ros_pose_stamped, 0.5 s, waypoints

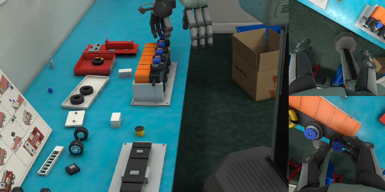R 403 -174 158, 1 0 -100, 20 -98 0, 33, tips 0 -26 145, 23 24 146, 0 25 147, -23 24 147. L 420 243 318, 0 0 -100, 0 -100 0, 126, tips 0 76 145, 23 -74 147, 0 -74 147, -23 -74 147. Base. Camera 826 1428 808, -17 -86 -49, -97 24 -7
right_pose: {position: {x: 0.4030, y: -0.1737, z: 0.1583}, orientation: {x: -0.995, y: -0.102, z: -0.003, w: 0.001}}
right_gripper: {position: 0.0334}
right_thumb: {thumb_x: 0.0000, thumb_y: -0.0263, thumb_z: 0.1452}
right_index: {index_x: 0.0230, index_y: 0.0243, index_z: 0.1465}
right_middle: {middle_x: 0.0000, middle_y: 0.0248, middle_z: 0.1467}
right_ring: {ring_x: -0.0230, ring_y: 0.0240, ring_z: 0.1467}
left_pose: {position: {x: 0.4204, y: 0.2428, z: 0.3184}, orientation: {x: 1.000, y: 0.000, z: 0.000, w: 0.000}}
left_gripper: {position: 0.1261}
left_thumb: {thumb_x: 0.0000, thumb_y: 0.0757, thumb_z: 0.1449}
left_index: {index_x: 0.0230, index_y: -0.0741, index_z: 0.1465}
left_middle: {middle_x: 0.0000, middle_y: -0.0741, middle_z: 0.1465}
left_ring: {ring_x: -0.0230, ring_y: -0.0741, ring_z: 0.1465}
base: {forward: 0.0000, left: 0.0000, turn_left: 0.000}

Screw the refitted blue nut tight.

right_pose: {position: {x: 0.4014, y: -0.1752, z: 0.1580}, orientation: {x: -0.805, y: -0.594, z: -0.004, w: -0.003}}
right_gripper: {position: 0.0224}
right_thumb: {thumb_x: 0.0000, thumb_y: -0.0203, thumb_z: 0.1452}
right_index: {index_x: 0.0230, index_y: 0.0193, index_z: 0.1465}
right_middle: {middle_x: 0.0000, middle_y: 0.0198, middle_z: 0.1467}
right_ring: {ring_x: -0.0230, ring_y: 0.0190, ring_z: 0.1467}
left_pose: {position: {x: 0.4203, y: 0.2426, z: 0.3182}, orientation: {x: 1.000, y: 0.000, z: 0.000, w: 0.000}}
base: {forward: 0.0001, left: 0.0000, turn_left: 0.000}
